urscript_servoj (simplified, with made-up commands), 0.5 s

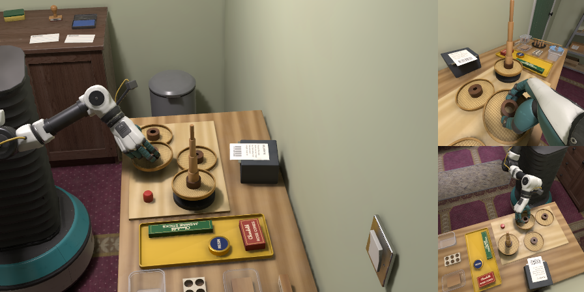R joints 12 33 105 -2 -81 97, 514 -471 66, 52 9 -85, 16 -99 0, 35, tips 15 19 124, 24 68 125, 7 70 125, -10 40 63, -21 39 57. Torso joints 290. Base. Camera 349 -1749 1095, 22 75 -62, 96 -28 0
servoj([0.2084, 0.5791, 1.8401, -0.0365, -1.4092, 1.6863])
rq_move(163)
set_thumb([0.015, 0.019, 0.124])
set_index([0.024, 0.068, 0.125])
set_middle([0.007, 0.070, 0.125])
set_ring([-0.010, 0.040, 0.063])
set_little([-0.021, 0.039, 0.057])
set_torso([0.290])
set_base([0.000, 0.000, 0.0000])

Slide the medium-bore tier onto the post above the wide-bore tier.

servoj([0.4572, 0.6493, 1.8796, 0.0330, -1.6988, 1.6190])
rq_move(205)
set_thumb([0.017, 0.035, 0.121])
set_index([0.023, 0.058, 0.123])
set_middle([0.006, 0.062, 0.123])
set_ring([-0.010, 0.040, 0.058])
set_little([-0.021, 0.041, 0.053])
